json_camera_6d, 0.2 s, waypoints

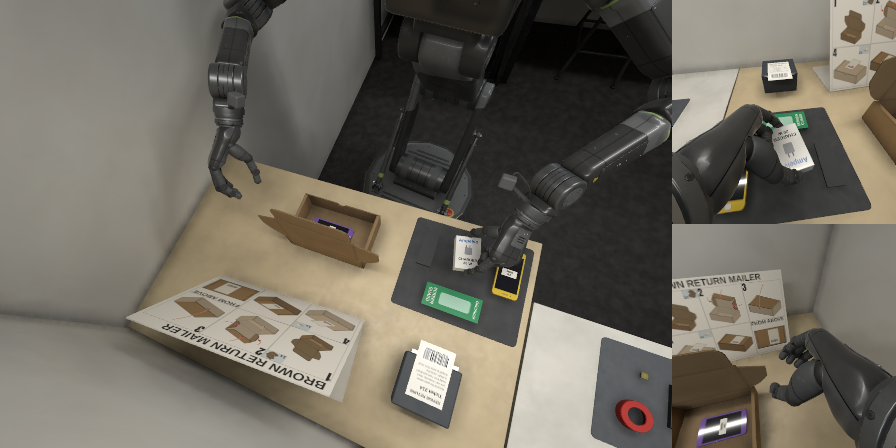R -209 -88 740, 47 71 53, -78 61 -13, 40, tips 15 19 124, 21 74 126, 4 75 125, -12 75 122, -27 77 109. L 311 68 741, -41 25 88, 19 -92 35, 51, tips 15 -2 125, 15 -91 126, 6 -44 64, -10 -41 57, -22 -41 52. Base. Camera 1637, -14 -38 -91
{"right": {"position": [-0.209, -0.088, 0.740], "rotation": [0.418, 0.347, -0.839, -0.778, 0.614, -0.134], "gripper": 0.040, "thumb": [0.015, 0.019, 0.124], "index": [0.021, 0.074, 0.126], "middle": [0.004, 0.075, 0.125], "ring": [-0.012, 0.075, 0.122], "little": [-0.027, 0.077, 0.109]}, "left": {"position": [0.311, 0.068, 0.741], "rotation": [-0.891, -0.311, -0.330, 0.189, -0.917, 0.353], "gripper": 0.051, "thumb": [0.015, -0.002, 0.125], "index": [0.015, -0.091, 0.126], "middle": [0.006, -0.044, 0.064], "ring": [-0.010, -0.041, 0.057], "little": [-0.022, -0.041, 0.052]}, "base": [0.000, 0.000, 0.000]}

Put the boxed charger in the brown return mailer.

{"right": {"position": [-0.209, -0.088, 0.740], "rotation": [0.414, 0.342, -0.843, -0.780, 0.611, -0.135], "gripper": 0.041, "thumb": [0.015, 0.018, 0.124], "index": [0.021, 0.073, 0.125], "middle": [0.004, 0.076, 0.125], "ring": [-0.012, 0.075, 0.122], "little": [-0.027, 0.077, 0.109]}, "left": {"position": [0.311, 0.068, 0.741], "rotation": [-0.890, -0.312, -0.332, 0.191, -0.917, 0.351], "gripper": 0.036, "thumb": [0.016, -0.023, 0.125], "index": [0.016, -0.070, 0.125], "middle": [0.006, -0.045, 0.062], "ring": [-0.010, -0.042, 0.057], "little": [-0.021, -0.041, 0.052]}, "base": [0.000, 0.000, 0.000]}
